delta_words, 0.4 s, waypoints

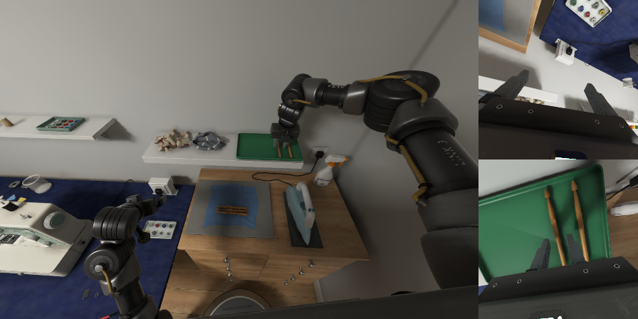R 190 478 574, 2 97 25, 100 0 -6, 33. L -343 535 307, -21 71 67, -96 -1 -29, 110. Base. Head -5 45. Camera 1643, 0 71 71, 100 0 0

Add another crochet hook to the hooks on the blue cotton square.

R left 1 down 15 away 1 tipaway 0 L right 0
